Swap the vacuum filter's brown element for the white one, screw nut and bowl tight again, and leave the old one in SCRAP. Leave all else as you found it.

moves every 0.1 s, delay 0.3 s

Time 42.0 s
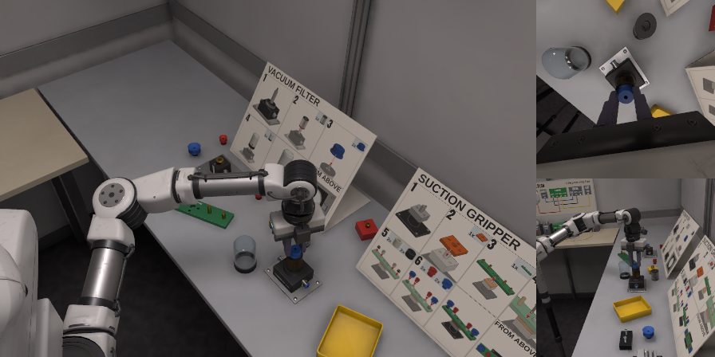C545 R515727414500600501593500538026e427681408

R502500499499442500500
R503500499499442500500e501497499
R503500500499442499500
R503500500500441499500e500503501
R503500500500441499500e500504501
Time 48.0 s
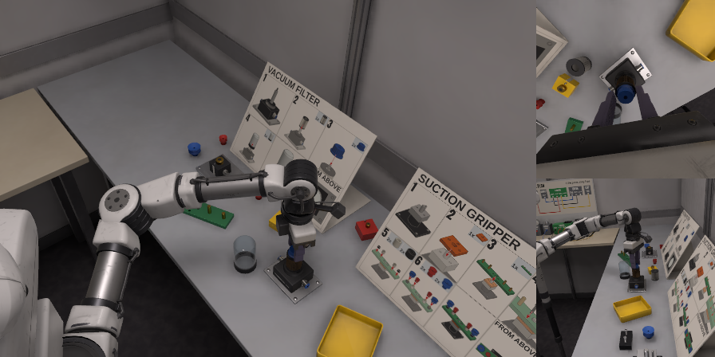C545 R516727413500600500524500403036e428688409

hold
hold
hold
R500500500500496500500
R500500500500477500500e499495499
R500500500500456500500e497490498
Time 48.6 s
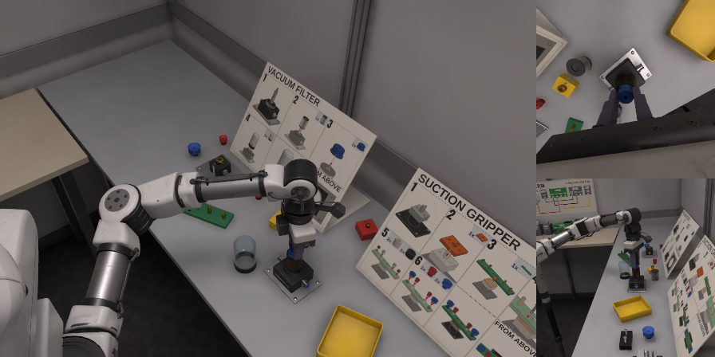C545 R516727413500600500524500403026e428688409

R500500500500444500500
R500500499500442500500e498488497
R500500499499442500500
R501500499499442500500e498486496
R501500499499442500500
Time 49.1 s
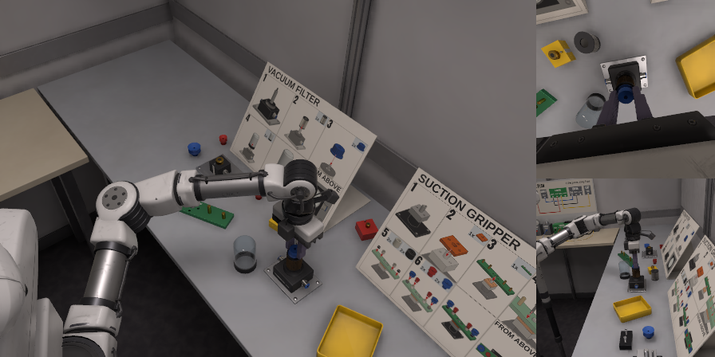C545 R516727413500600500575500433026e428686409

R501500499499441500500e499486496
R501500499499441500500
R501500499499442500500e500485495
R502500499499442500500
R502500499499441500500e502497499
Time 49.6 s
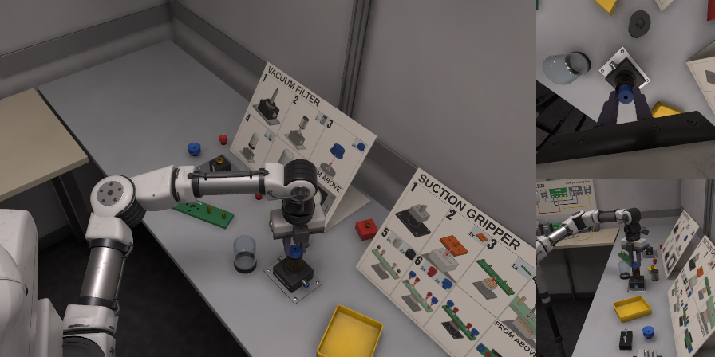C545 R515727414500600501596500528026e427679407

R502500499499441500500
R502500499499442500500
R502500499499442500500e501501500
R503500500499441500500
R503500500499441500500
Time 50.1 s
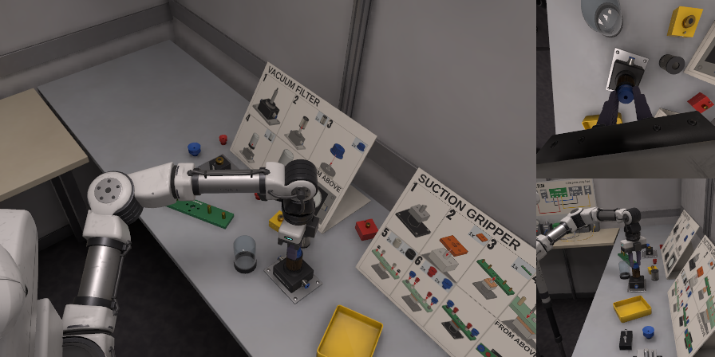C545 R515727413499600500526500596026e426675406

R503500500500441499500e499502501
R503500500500442499500
R502500500500442499500e500504502
R502500501500442499500e500503501
R502499501499441499500
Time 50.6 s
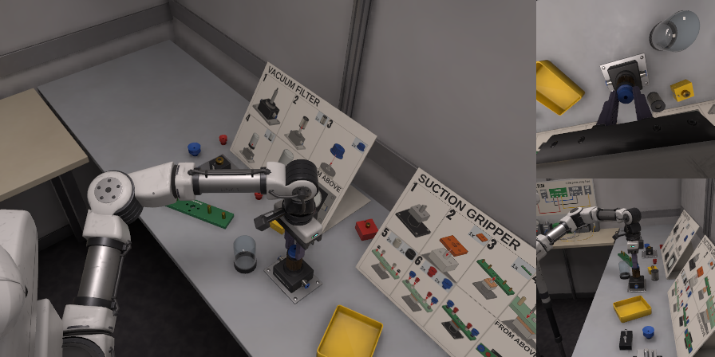C545 R515727413499600500432499573026e427675405

R502500501499441500500e500500500
R502500501500441500500e499500500
R502500501500442500500
R501500501500442500500e500503501
R501499501500441500500
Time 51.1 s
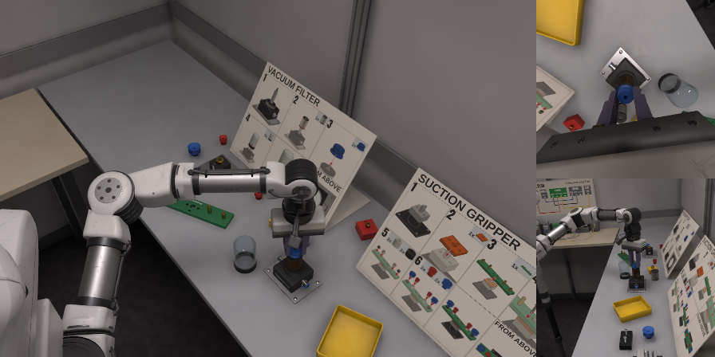C545 R515727413499600499402499481026e427675406

R501499501500445500500
R500497500500464500500
R500496500500485499500
R500496500
R500498500500500500500
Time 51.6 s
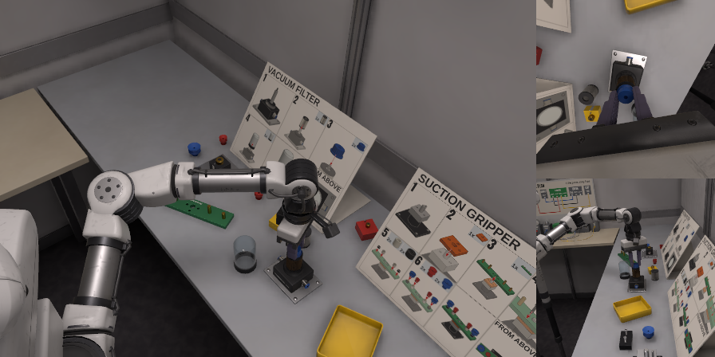C545 R516726413500600500461500408026e427674406

hold
hold
R500490500500503500500
R498480496500506500500
R491477484500511500500
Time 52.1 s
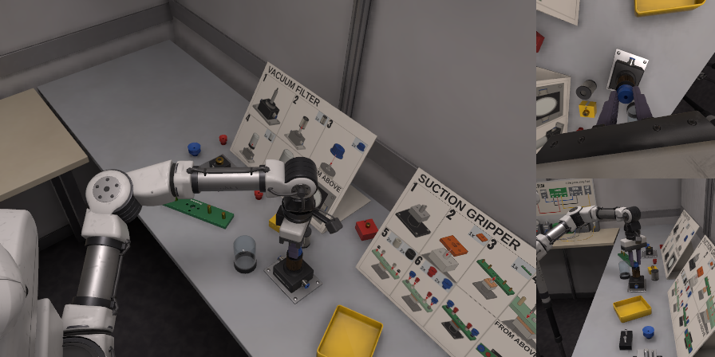C545 R516725413501600500466500406026e426673405

R482483471500516500500e483491496
R477492461500519500500e477492496
R476499458500519500500
R477510459500519500500
R479521463499519501500
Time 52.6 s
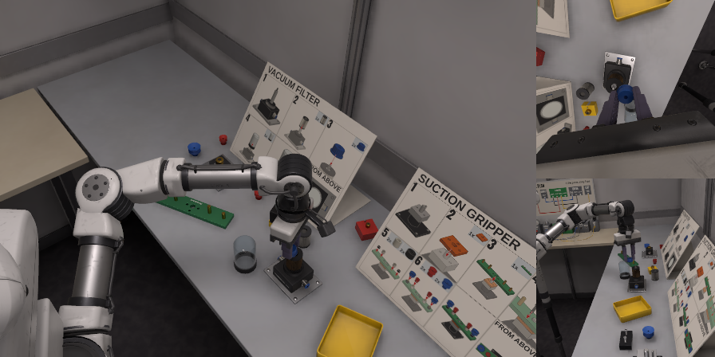C545 R511717405501600500450500413026e423670404

R485534473499519501500
R491544483499519500500e494522507
R496549492500519500500e498525508
R498549497500519500500e501527508
R500546499500518500500
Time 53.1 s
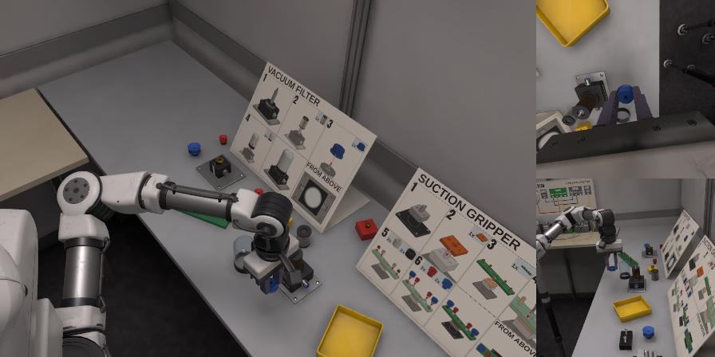C545 R501727388500600500425500434026e414674405

R500541500500515500500
R500531500500509500500
R500520500
R500509500
hold
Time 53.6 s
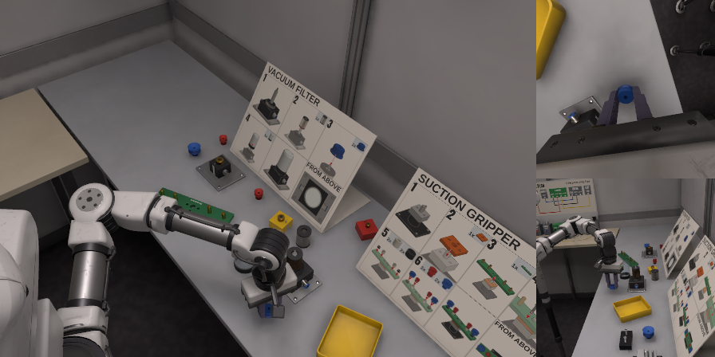C545 R501750387500600499409499459026e414687408

hold
R500501500500500500518
hold
hold
hold
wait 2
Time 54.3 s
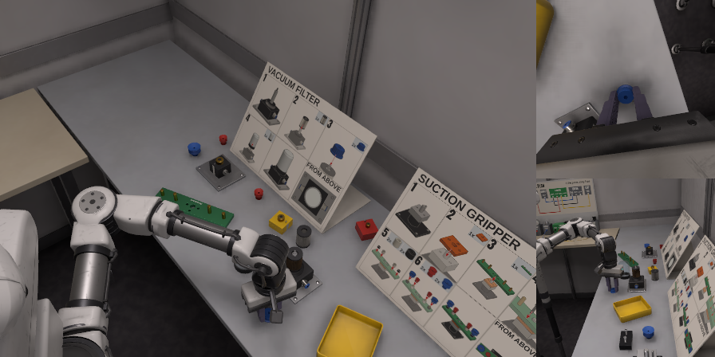C545 R501753387500600499408500460031e414690409

R500494500
R500484500500499500500
R500471500500497500514e499482496
R500458500500495500500
R500448501500494500500
R501444503500494500500
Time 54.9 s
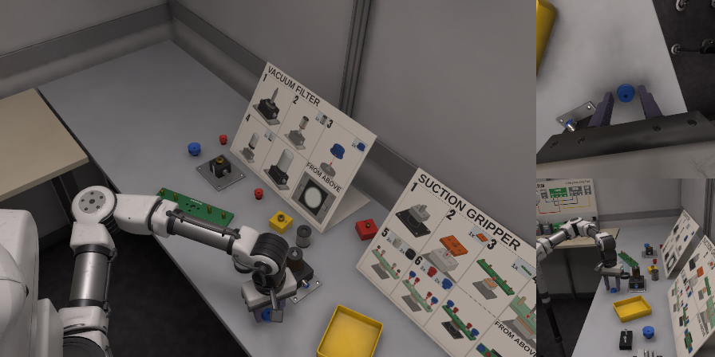C545 R501751387500600499408500460044e414689409

R506450512500493500500e504476493
R514461525500493500500e512481495
R522475538500493500500e519489498
R526489546500494500500
R526504547500494500500
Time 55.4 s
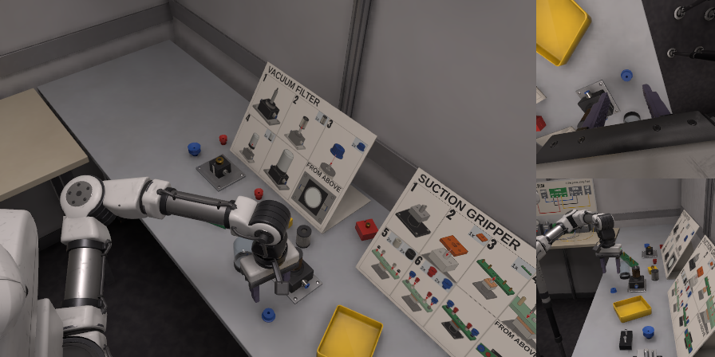C545 R502726389500600500413500451058e413677406

R524517542500494500500
R517529531501493500500
R509539516501494500500e507515505
R502538505501495500500
R500529500
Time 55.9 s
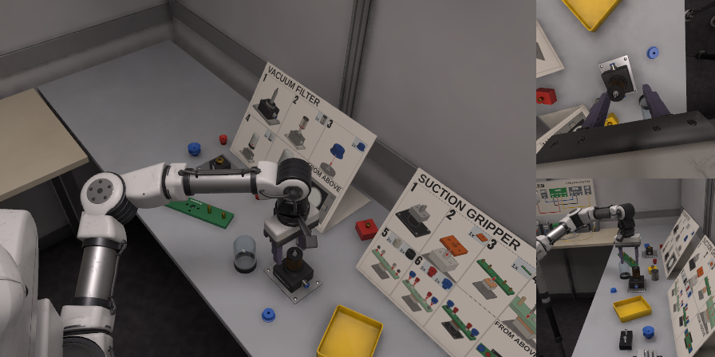C545 R513722409500600499419499441058e424677406

R500517499500498500500
hold
hold
hold
R500500500500500500492
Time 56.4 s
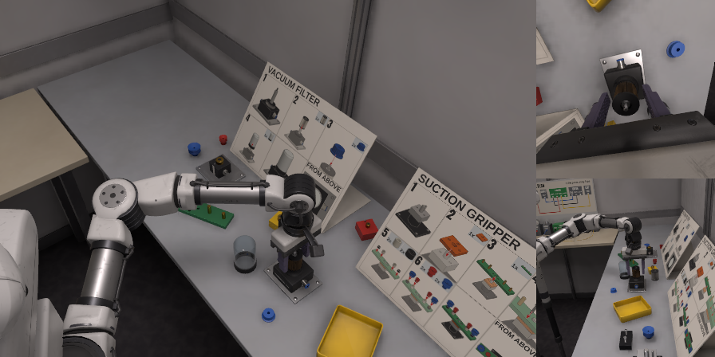C545 R516737413500600499423500436058e426683408

hold
hold
R500500500500500500492
hold
R500500500500500500492
hold
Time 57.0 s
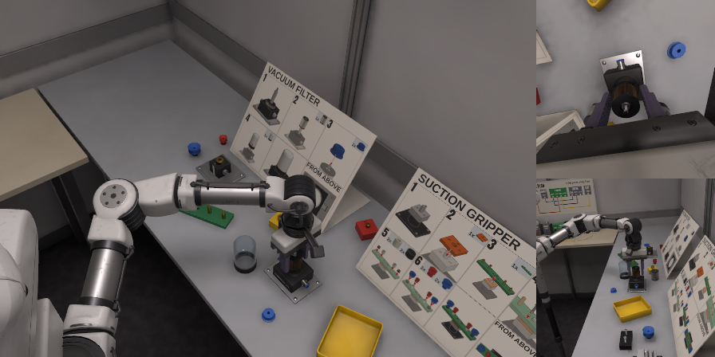C545 R516738413500600499424499435050e426684408

R500500500500500500492
hold
hold
hold
hold
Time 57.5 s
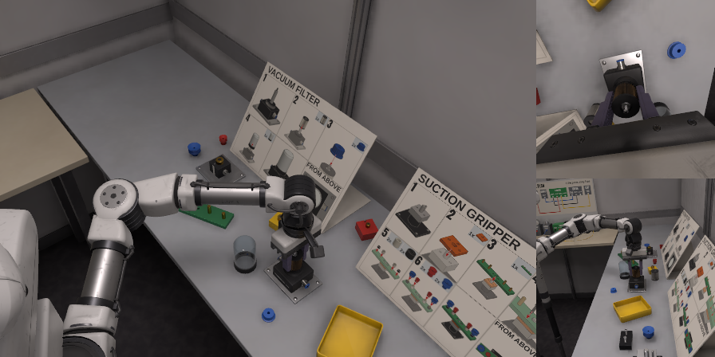C545 R516738413500600499424499435037e426684408

R500489500500502500500
R500477500500505500500
R500461500501510499500e501483495
R501453498501514500500e504479493
R508454488500516500500e512480493
R517464475500517500500e521485494
R526480463500517500500e528489494
R532492455500517500500
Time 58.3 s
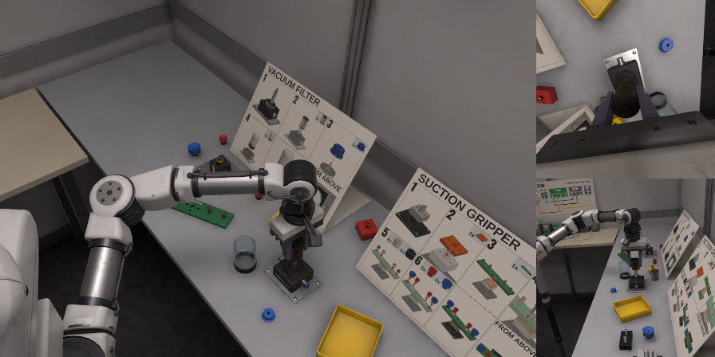C545 R516724413501600500416500445037e427678407

R534499452500518500500
R534501451500518500500
R533503451500517500500e538501491
R533508452499517500500e538501489
R529521458500517500500
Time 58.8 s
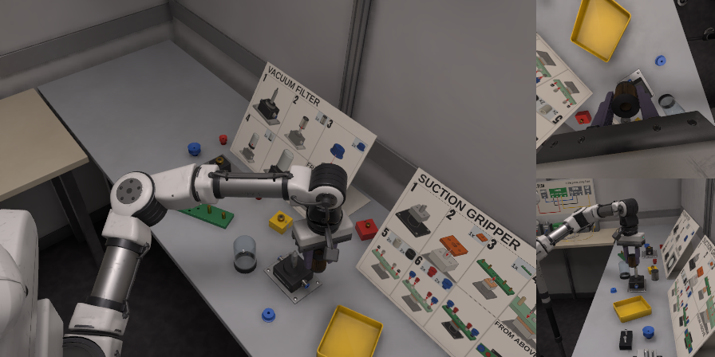C545 R528714395500600500404500472037e441674404

R524534466500517500500
R515543479500516499500
R507543490499514499500e508522504
R502534497500510499500
R500522499500507500500
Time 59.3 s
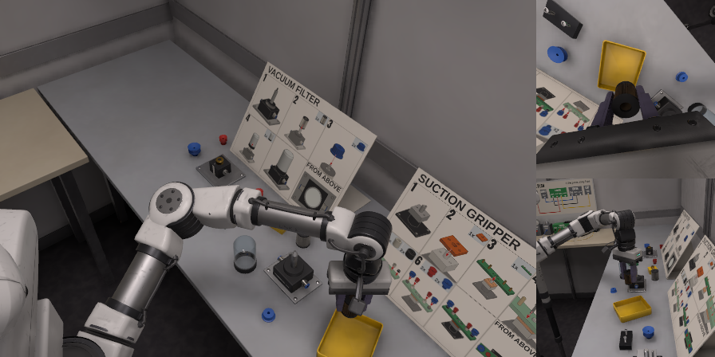C545 R543722373499600500400499502037e459677399

R500511500
hold
hold
hold
R500509500
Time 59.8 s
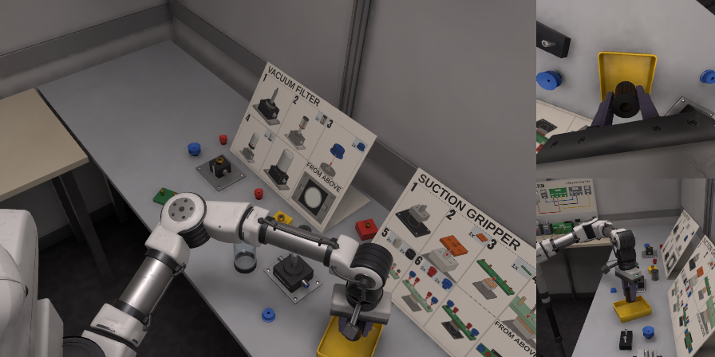C545 R545737370500600499402500519037e461685401

R500519500
R500527500
R500528500
R499523500e500509502
R500515500e499504501
R500507500
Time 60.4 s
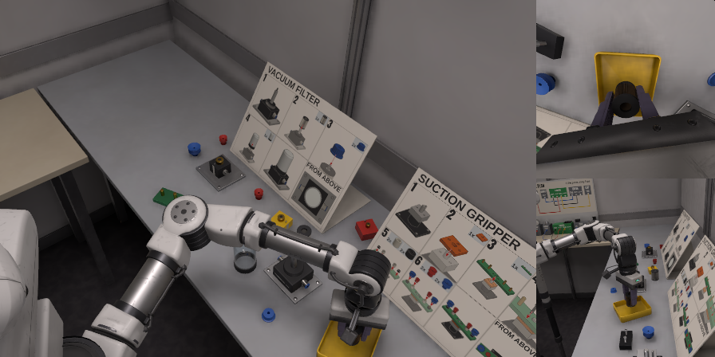C545 R545743371500600499402500519037e461688402

hold
hold
R500502500500500500513
hold
hold
hold
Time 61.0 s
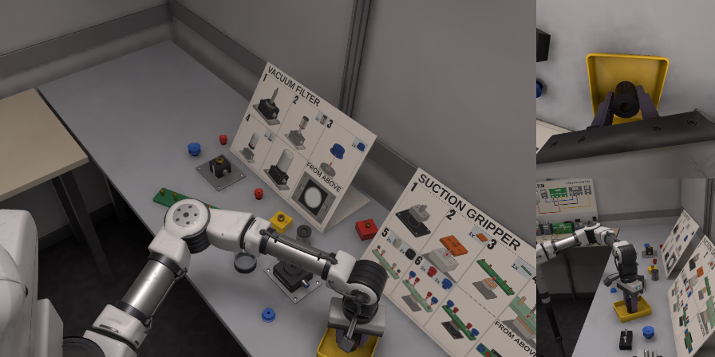C545 R545750371500600500402500519037e461691402

hold
R500500499
R500498499
R500490500
R500479500500500500510
R500465501500498500500
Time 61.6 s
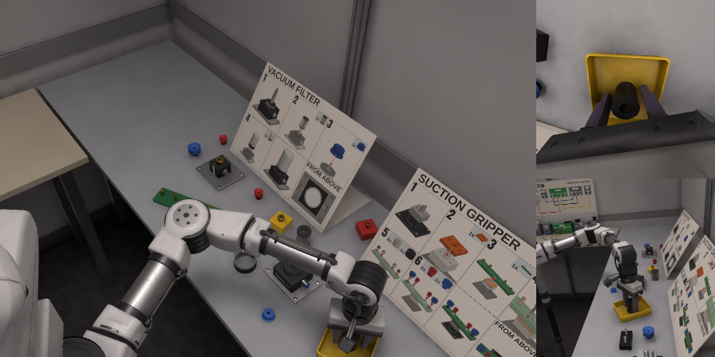C545 R545750371500600500402500519050e461691402

R499455502500496500500e497477496
R498448507500494500500e495473495
R496448514500494500500e492474496
R492454525500493500500e488479498
R489462535500492500500e483483501
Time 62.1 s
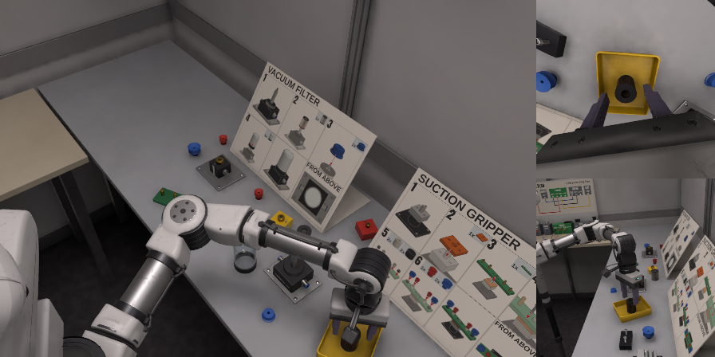C545 R545738371500600500401500516060e461686401

R486473544500492500500e480490504
R484483550500492500500e480496506
R483493553500492501500e480500506
R483498554500493500500e481502506
R483500554500493500500e483503506
